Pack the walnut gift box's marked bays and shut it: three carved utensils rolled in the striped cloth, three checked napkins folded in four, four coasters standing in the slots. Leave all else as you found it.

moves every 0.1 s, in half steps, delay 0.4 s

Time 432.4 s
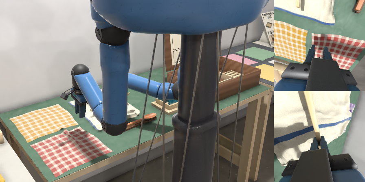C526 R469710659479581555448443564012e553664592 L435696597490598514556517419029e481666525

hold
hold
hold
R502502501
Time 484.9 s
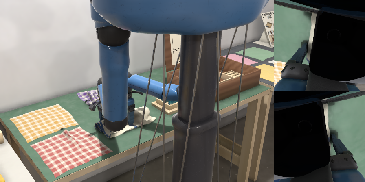C526 R489721627500600501442500581077e560665590 L465721610500600501558500419080e481665532

hold
R500500500500500500496 L503500499500500500496
hold
R500500500500500500496 L500500500500500500496
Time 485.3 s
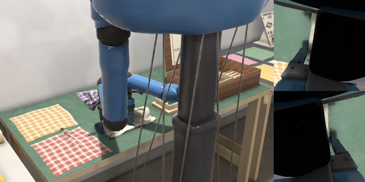C526 R489721627500600501442500581074e559665590 L465721610500600500558500419074e481665532

hold
R501500498500500500497
hold
hold
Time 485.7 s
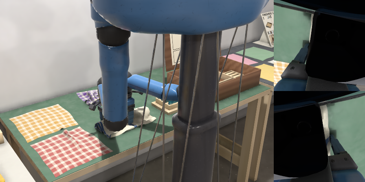C526 R489721627500600501442500581066e559665590 L466721610500600501558500419066e481665532

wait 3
R500500500500500500503
hold
hold
R500498500
R500498500500500500497
hold
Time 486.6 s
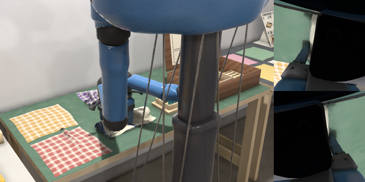C526 R489721627500600501442500581063e560665590 L466721610500600500558500419066e481665532

hold
hold
hold
hold
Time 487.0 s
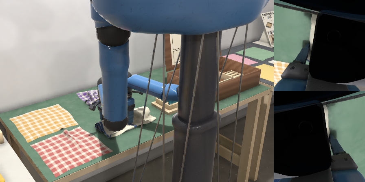C526 R489721627500600501442500581066e560665590 L466721610500600500558500419066e481665532

hold
hold
R500500500500500500503
hold
hold
R500500500500500500497
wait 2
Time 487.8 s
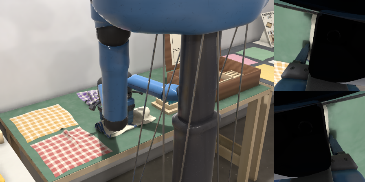C526 R489721627500600501442500581064e559665590 L466721610500600500558500419066e481665532

hold
hold
hold
hold
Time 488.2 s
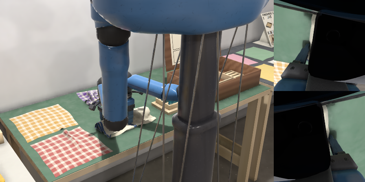C526 R489721627500600501442500581063e559665590 L466721610500600500558500419066e481665532

R500498500500500500503
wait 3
R500500500500500500497
hold
hold
R500500500500500500509
hold
hold
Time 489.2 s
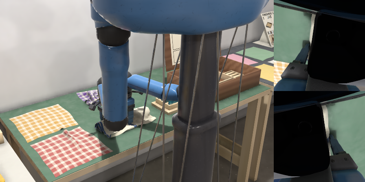C526 R489721627500600501442500581066e559665590 L466721610500600500558500419066e481665532

hold
hold
hold
hold
hold
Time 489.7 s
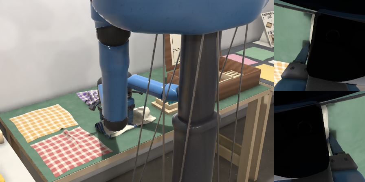C526 R489721627500600500442500581065e559665590 L466721610500600500558500419066e481665532

hold
hold
hold
R500500500500500500496 L500500500500500500496
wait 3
R501498498500500500496
L500498500500500500496
hold
hold
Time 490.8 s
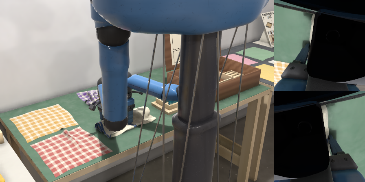C526 R489721627500600500442500581061e559665590 L466721610500600500558500419063e481665532

hold
hold
hold
hold
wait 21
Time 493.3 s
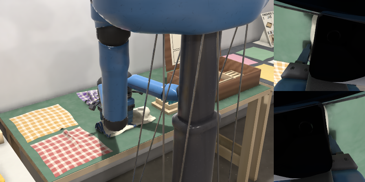C526 R489721627500600500442500581057e559665590 L466721610500600500558500419058e481665532

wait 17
R500500500500500500496 L501500498500500500496
hold
L500500500
R500500500500500500497 L500500500500500500497
hold
hold
hold
hold
hold
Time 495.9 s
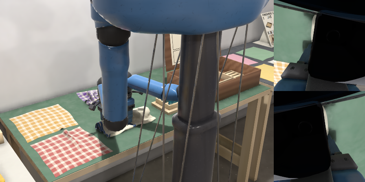C526 R489721627500600500442500581052e559665590 L466721610500600500558500419051e481665532

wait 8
R500498500500500500496 L500500500500500500496
hold
hold
L500498500500500500496
R500500500500500500496
L500500500500500500496
R500500500499500502496
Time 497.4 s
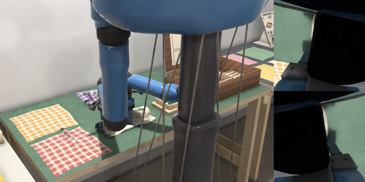C526 R489721627500600500442500581049e559665590 L466721610500600500558500419048e481665532

L500500500500500500496
R500500500500500500496
L500500500500500500496
R500500500500500500496
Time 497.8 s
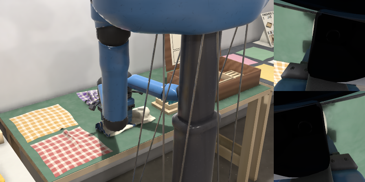C526 R489721627500600500442500581040e559665590 L466721610500600500558500419040e481665532

L500500500500500500496
R500500500500500500496
L500500500499500502496
R500500500500500500496
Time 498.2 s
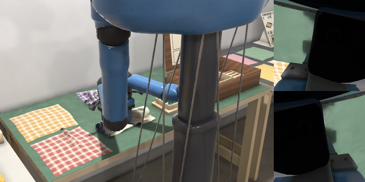C526 R488721627500600500442500581032e559665590 L466721610500600501558500419032e481665532

L500500500500500500496
R500500500500500500496
L500500500500500500496
R502500501500500500496
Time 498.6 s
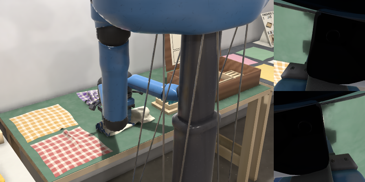C526 R488721627500600500442500581024e559665590 L466721610499600500558501419024e481665532

L501500498500500500496
R500500500500500500496
L500500500
hold
hold
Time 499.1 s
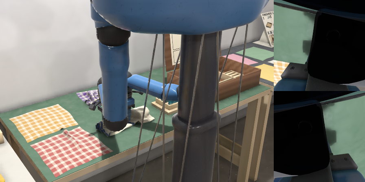C526 R489721627500600500442500581021e560665590 L466721610499600500558501419023e481665532

hold
R500496500 L500496500
R500484500e500484500 L500484500e500484500
R500468500e500466500 L500468500e500466500
R500454500e500458500 L500456500e500458500
R501446498e500458500 L501448498e500458500
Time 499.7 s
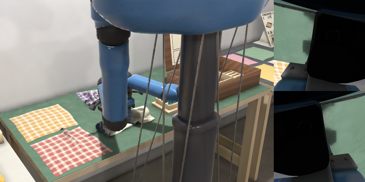C526 R489721627500600500442500581021e560665590 L466721610499600500558501419023e481665532

R501448498e500458500 L501450498e500458500
R500456500e500458500 L500456500e499458502
R500458500e500458500 L500458500e499458502
R500458500e500458500 L500458500e500458500
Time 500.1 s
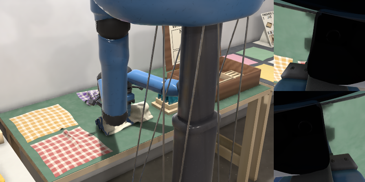C526 R489713627500600500442500581021e560659590 L466713611499600500558501419023e481659532

R500462500e500458500 L500462500e500458500
R500474500e500462500 L500474500e500462500
Re500480500 Le500480500
hold
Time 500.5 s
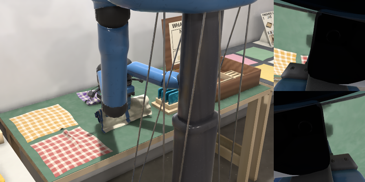C526 R489702627500600500442500581021e559650590 L466703610499600500558501419023e481650532

hold
L500498500
hold
hold
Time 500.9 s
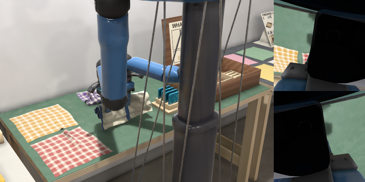C526 R489698627500600500442500581021e559642590 L466698610499600500558501419023e481642532

R503492499 L501494498
R500480500e500482500 L501482498e500482500
R500470500e500466500 L500470500e500466500
R500466500e500462500 L500466500e499462502
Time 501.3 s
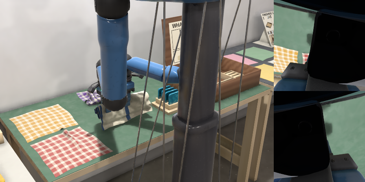C526 R488698627500600500442500581021e560642590 L465698610499600500558501419023e481643532

R500474500e500472500 L501474498e500472500
R500486500
L500498500
hold
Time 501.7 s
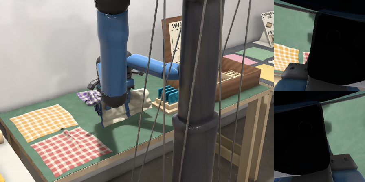C526 R488693627500600500442500581021e560639590 L466694610499600500558501419023e481639532

R500498500
hold
hold
hold
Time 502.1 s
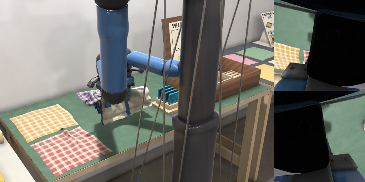C526 R489691627500600500442500581021e560635590 L466691610499600500558501419023e481636532

hold
hold
hold
hold
hold
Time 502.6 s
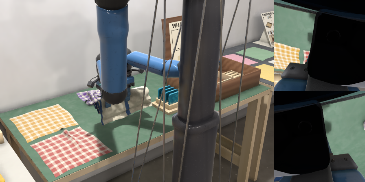C526 R489691627500600500442500581021e560635590 L466691610499600500558501419023e481636532

hold
R500494500 L500494500
R500486500 L500486500
R500474500 L500476500
R500466500 L501466498
R500456500 L501456498
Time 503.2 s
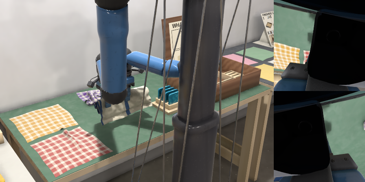C526 R489691627500600500442500581021e560635590 L466691610499600500558501419023e481636532

R500452500 L500454500
R502456501 L500456500
R502462501 L500462500
R500472500 L501474498
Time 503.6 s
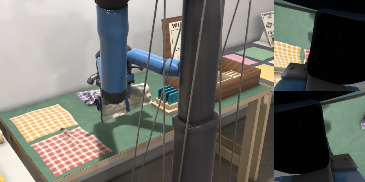C526 R488686627500600500442500581021e559635590 L466686610499600501558501419023e481636532

R500484500 L501484498
R500492500
R500496500 L500498500
hold
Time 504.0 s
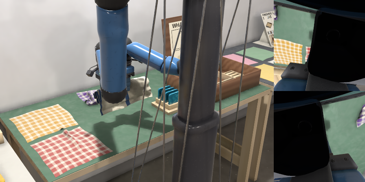C526 R489677627500600500442500581021e558635591 L466677610499600501558501419023e481635534

hold
hold
hold
B500498500
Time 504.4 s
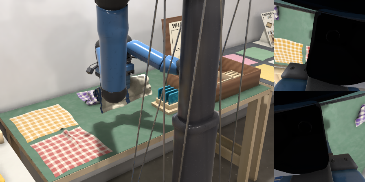C526 R489675627500600500442500581021e558635591 L466675610499600500558501419023e481635534

B500496500
B500495500
L502498501 B500494500
B499493500
B499492500
B499491500
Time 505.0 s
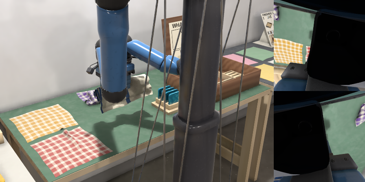C526 R489675627500600500442500581021e558635591 L466675611500600500558501419023e482635535

B499490500
B499490500
B500490500
B500490500
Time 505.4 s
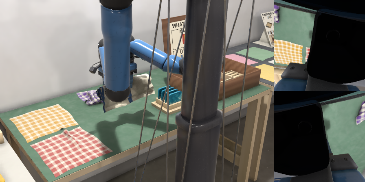C526 R492675629500600500442500581021e561635593 L469675613499600500558501419023e484635536

B499490500
B499490500
B499490500
B499491500
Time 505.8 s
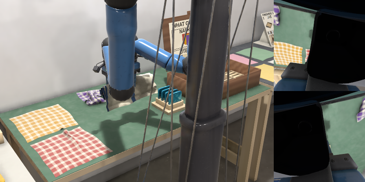C526 R496675632500600500442500581021e565635595 L473675615499600500558501419023e488635538

B499491500
B500492500
B500493500
B499494500
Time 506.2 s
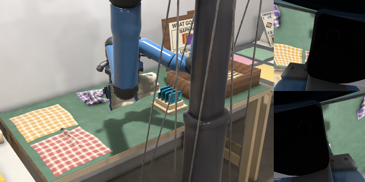C526 R500675634500600500442500581021e568635598 L477675617499600500558501419023e492635541

B499495500
B500497500
B500498500
hold
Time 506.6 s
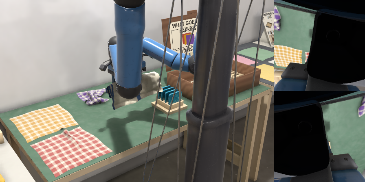C526 R503675636500600500442500581021e571635599 L480675619499600500558501419023e495635543

B500499500
B500498500
B500497500
B500496500
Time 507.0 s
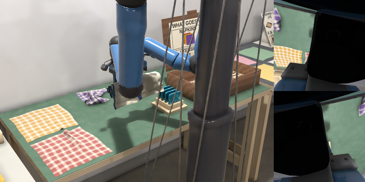C526 R504675636500600500442500581021e573635600 L481675620499600500558501419023e496635543

B500495500
B499494500
B499493500
B499492500
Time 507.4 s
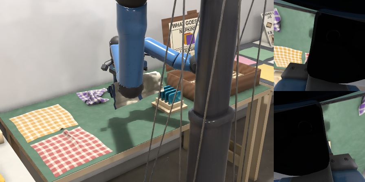C526 R505675637500600500442500581021e574635601 L482675620499600500558501419023e497635544

B499491500
B499490500
B500490500
B500490500
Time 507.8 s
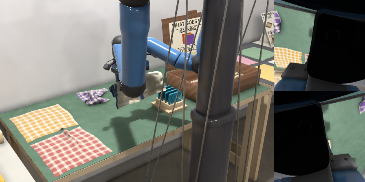C526 R507675638500600500442500581021e576635602 L484675622499600500558501419023e499635545

B499490500
B499490500
B499490500
B499490500
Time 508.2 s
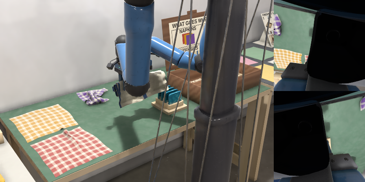C526 R511675640500600500442500581021e579635604 L488675624499600500558501419023e503635547

B499491500
B500492500
B500493500
B499493500
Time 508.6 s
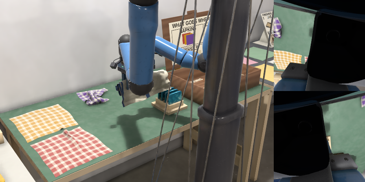C526 R515675643500600500442500581021e583635606 L492675626499600500558501419023e507635550

B499495500
B500496500
B500497500
hold
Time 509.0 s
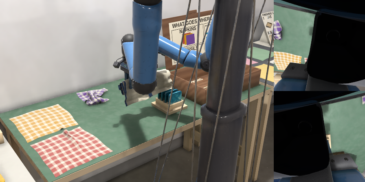C526 R518675645500600500442500581021e586635608 L495675628499600500558501419023e510635552

hold
B500499500
B500497500
B500496500
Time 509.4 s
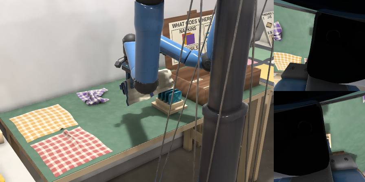C526 R519675645500600500442500581021e588635609 L496675629499600500558501419023e511635553

B499495500
B499494500
B500493500
B500492500
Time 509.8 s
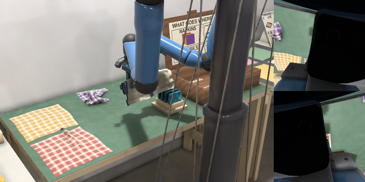C526 R520675646500600500442500581021e589635610 L497675629500600500558501419023e512635553

B499491500
B499491500
B499491500
B499490500
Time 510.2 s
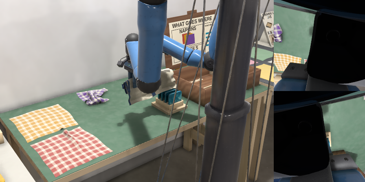C526 R522675647500600500442500581021e591635611 L499675631499600500558501419023e514635554

B499489500
B499490500
B499490500
B500490500
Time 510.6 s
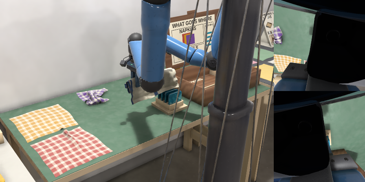C526 R526675649500600500442500581021e594635613 L503675633499600500558501419023e518635556

B500491500
B499492500
B499492500
B500493500
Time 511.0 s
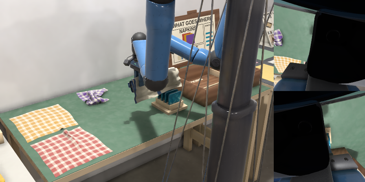C526 R530675652500600500442500581021e598635615 L507675635499600500558501419023e522635558

B500495500
B499496500
B499497500
B500498500
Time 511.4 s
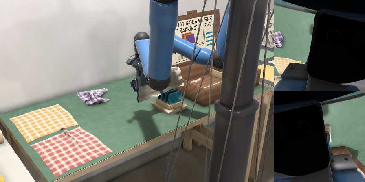C526 R533675654500600500442500581021e602635617 L510675637499600500558501419023e525635560

hold
B500499500
B500498500
B500496500
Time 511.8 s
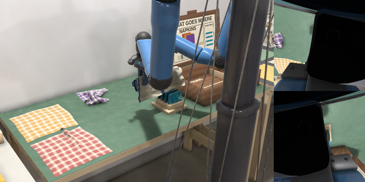C526 R534675654500600500442500581021e603635618 L511675638499600500558501419023e527635561

B500495500
B499494500
B499494500
B499493500
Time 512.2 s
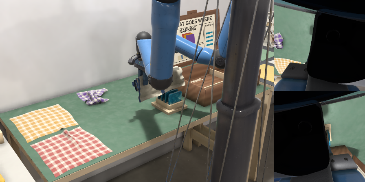C526 R535675655500600500442500581021e604635619 L512675638500600500558501419023e527635562

B499491500
B499490500
B500490500
B500490500
